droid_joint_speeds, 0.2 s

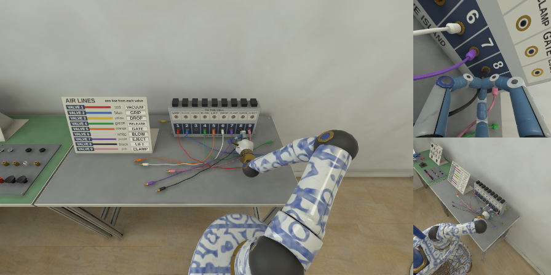R joints 43 68 39 122 -15 -69 25, 648 -39 914, 98 1 -21, 11 -87 48, 0, tips 0 -7 132, 4 2 132, -8 4 133. Torso joints 571. Base. Head 0 48. Camera 17 151 1594, 67 0 -74, 0 -100 0

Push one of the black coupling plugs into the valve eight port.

[-0.03, 0.01, 0.01, -0.12, 0.02, 0.09, 0.02, 0.81, 0.000, 0.000, 0.000, 0.000, 0.000, 0.000, 0.000, 0.000, 0.000, 0.000, 0.000, 0.000, 0.00, 0.00, 0.00]
